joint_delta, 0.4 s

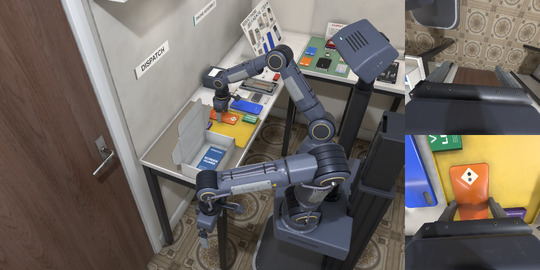R joints -3 41 -15 80 -12 58 1, 544 -291 16, 0 0 -100, 6 100 0, 74. L joints 24 -7 -1 100 -19 78 -23, 305 421 195, 0 0 -100, 0 100 0, 110. Torso joints 412. Base. Camera 60 906 1137, 33 -64 -70, -92 -39 -7

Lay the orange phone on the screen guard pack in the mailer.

R492484500494499523502494 B500500500
